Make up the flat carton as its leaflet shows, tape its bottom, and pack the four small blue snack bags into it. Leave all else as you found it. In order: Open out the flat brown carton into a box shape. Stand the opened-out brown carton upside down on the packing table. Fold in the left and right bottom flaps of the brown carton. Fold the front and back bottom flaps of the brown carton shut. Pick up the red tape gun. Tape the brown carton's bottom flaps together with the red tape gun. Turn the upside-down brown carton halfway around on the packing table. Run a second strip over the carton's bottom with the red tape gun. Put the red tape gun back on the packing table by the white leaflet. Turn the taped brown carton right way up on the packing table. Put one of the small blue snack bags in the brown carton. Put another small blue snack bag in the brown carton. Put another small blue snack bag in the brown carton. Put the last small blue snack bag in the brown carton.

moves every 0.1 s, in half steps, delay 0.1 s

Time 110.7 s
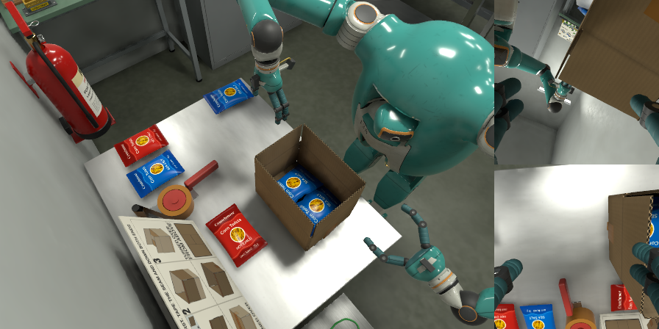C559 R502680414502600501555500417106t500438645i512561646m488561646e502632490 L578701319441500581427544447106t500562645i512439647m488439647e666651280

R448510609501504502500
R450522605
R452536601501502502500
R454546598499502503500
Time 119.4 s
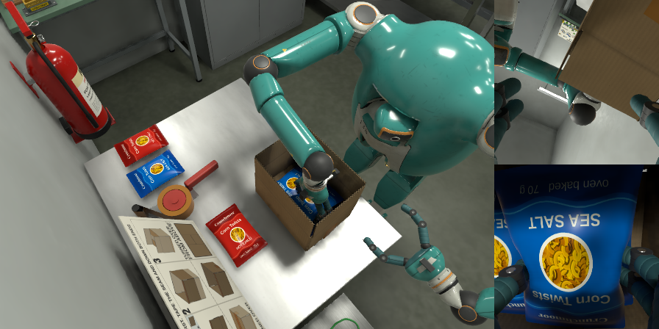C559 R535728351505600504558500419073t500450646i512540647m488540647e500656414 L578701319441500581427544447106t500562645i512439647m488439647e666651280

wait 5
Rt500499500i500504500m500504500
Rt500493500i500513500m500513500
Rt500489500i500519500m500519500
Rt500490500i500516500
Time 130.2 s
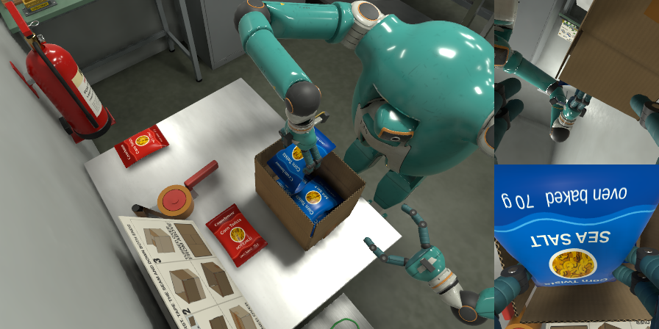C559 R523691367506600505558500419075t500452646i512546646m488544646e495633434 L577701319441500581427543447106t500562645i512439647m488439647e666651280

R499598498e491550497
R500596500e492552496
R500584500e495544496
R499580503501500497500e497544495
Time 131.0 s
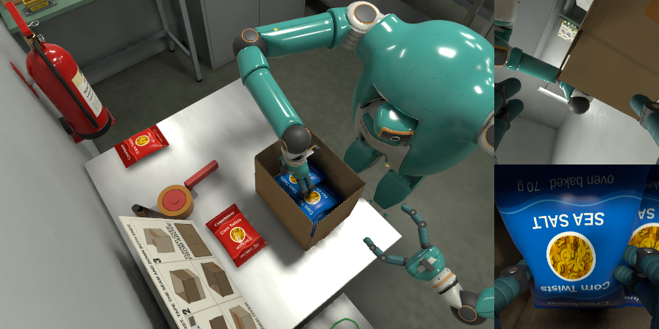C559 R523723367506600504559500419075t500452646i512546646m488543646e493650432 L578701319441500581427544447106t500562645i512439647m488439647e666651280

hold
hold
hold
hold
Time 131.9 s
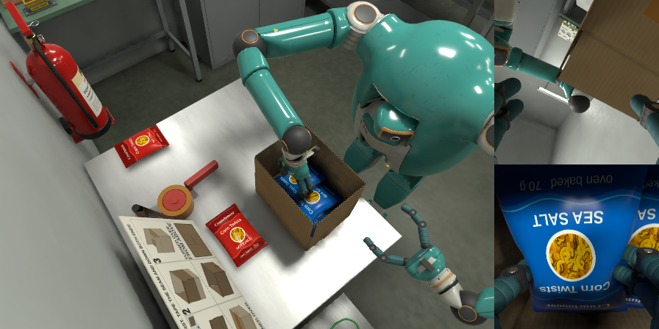C559 R523723367506600504559500419075t500452646i512546646m488543646e493650432 L578701319441500581427544447106t500562645i512439647m488439647e666651280

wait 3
Rt500501500
Rt500498500i500502500m500503500
Rt500492501i500509501m500511501
Rt500488500i500514500m500516500
Rt500489500i500513500m500515500
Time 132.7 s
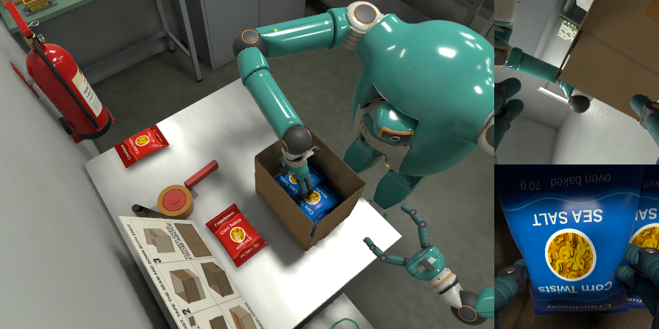C559 R523723367506600504559500419090t500445646i512553647m488552647e493650432 L578701319441500581427544447106t500562645i512439647m488439647e666651280

Rt500493499i500511499m500512499
Ri500508499m500508499
Rt500499500i500506499m500506499
hold
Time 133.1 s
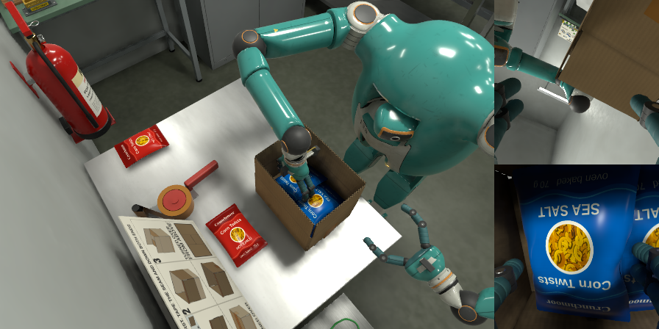C559 R523723367506600504559500419107t500438645i512562647m488563646e493650432 L578701319441500581427544447106t500562645i512439647m488439647e666651280

Rm500502500
hold
Ri500501499m500499500
Ri500500499
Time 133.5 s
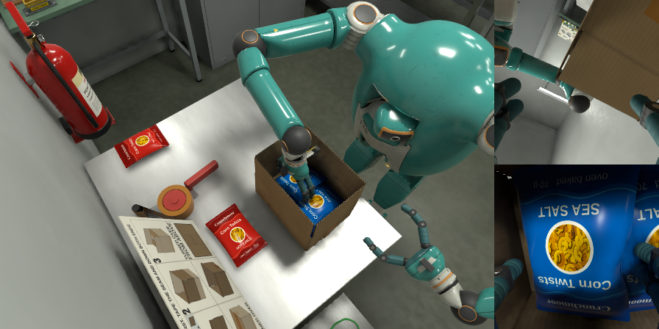C559 R523723367506600504559500419108t500438646i512563646m488564646e493650432 L578701319441500581427544447106t500562645i512439647m488439647e666651280

Rm500498500
Ri500499500
Rm500499500
R500496500m500499501
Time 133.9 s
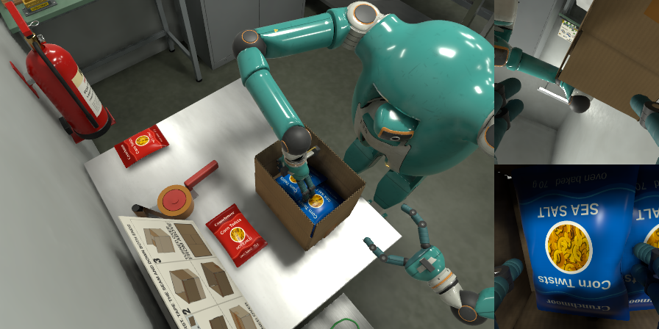C559 R523723367506600504559500419107t500438646i512561646m488562646e493650432 L578701319441500581427544447106t500562645i512439647m488439647e666651280

R503460501m500498501
R504418502501500497500i500500501
R506392501502500499500m500499500
R506382498499500503500e508432504
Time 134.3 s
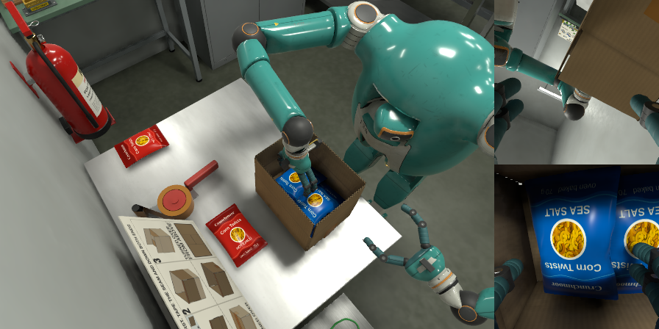C559 R524708367506600504559500419106t500438646i512562647m488560647e494642433 L578701319441500581427543447106t500562645i512439647m488439647e666651280

R501380502496500505500i500499500e511428509
R497382509496500508500e511434519
R485392532493500512500e507442543
R471410558491500516500e502452575
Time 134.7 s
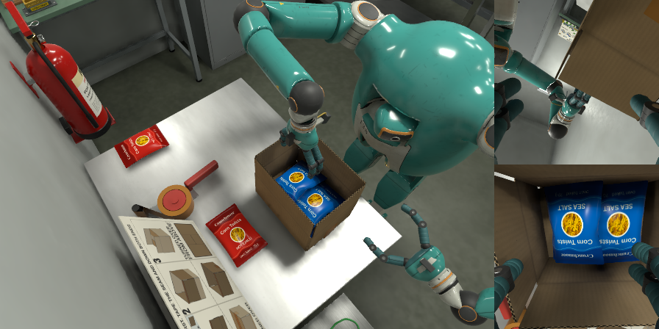C559 R523682369500600500559500419105t500438646i512561647m488560647e495627438 L578701319441500581427544447106t500562645i512439647m488439647e666651280

R454444579490500514500e500470601
R441478592492500510500e500490620
R435494598494500509500
R439496593496500508500
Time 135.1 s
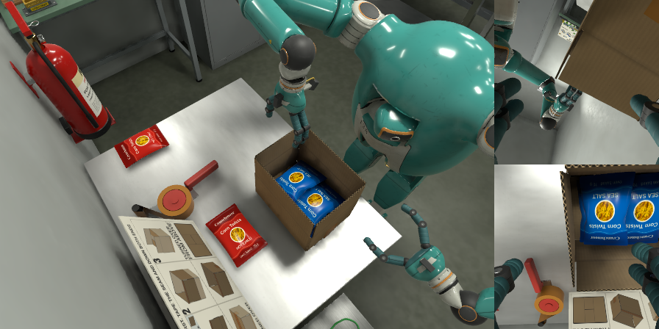C559 R511675388491599493559499419105t500438646i512561647m488560647e496624464 L577701319441500581427544447106t500562645i512439647m488439647e666651280

R463498560499500506500
R487498520
hold
hold
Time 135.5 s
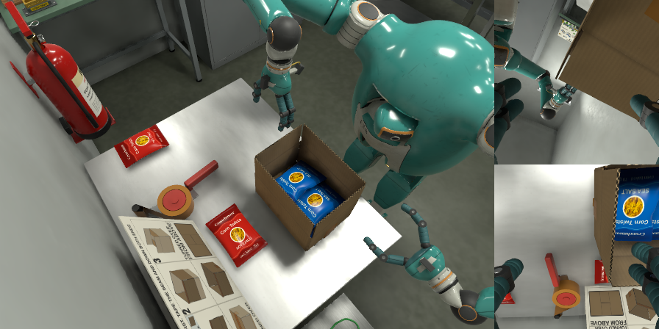C559 R506674396489599492559500419105t500438646i512561647m488560647e498625473 L578701319441500581427544447106t500562645i512439647m488439647e666651280

R500500500
hold
hold
hold
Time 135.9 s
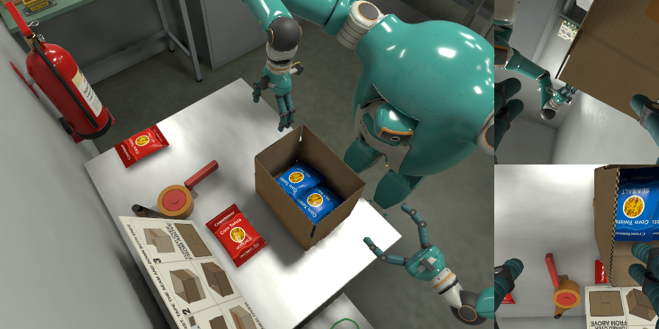C559 R506674396489599492559500419105t500438646i512560647m488560647e498625473 L578701319441500581427544447106t500562645i512439647m488439647e666651280

hold
hold
hold
hold
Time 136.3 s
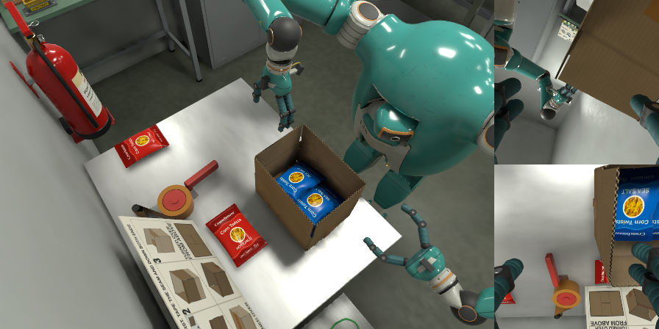C559 R506674396489599492559500419105t500438646i512561647m488560647e498625473 L578701319441500581427544447106t500562645i512439647m488439647e666651280

hold
hold
hold
hold
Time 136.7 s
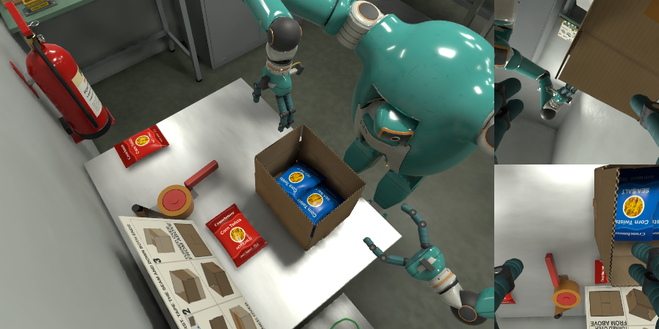C559 R506674396489599492559500419105t500438646i512560647m488560647e498625473 L578701319441500581427544447106t500562645i512439647m488439647e666651280

done
